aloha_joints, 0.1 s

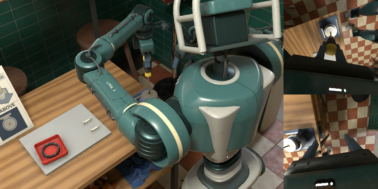R joints 38 61 -40 116 -119 88 38, 447 -300 190, 28 3 -96, 8 -100 -1, 86. L joints 97 -1 -88 76 97 -93 137, 438 -89 308, -2 -2 -100, -86 51 1, 29. Torso joints 482. Base. Camera -403 612 1172, 57 -45 -69, -66 -75 -5
[1.691, -0.019, -1.532, 1.327, 1.702, -1.618, 2.388, 0.26, 0.664, 1.068, -0.706, 2.033, -2.082, 1.535, 0.656, 0.78, 0.482, 0.000, 0.000, 0.000]

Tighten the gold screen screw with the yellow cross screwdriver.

[1.678, -0.022, -1.526, 1.322, 1.691, -1.619, 2.239, 0.00, 0.664, 1.067, -0.706, 2.031, -2.083, 1.535, 0.655, 0.78, 0.482, 0.000, 0.000, 0.000]
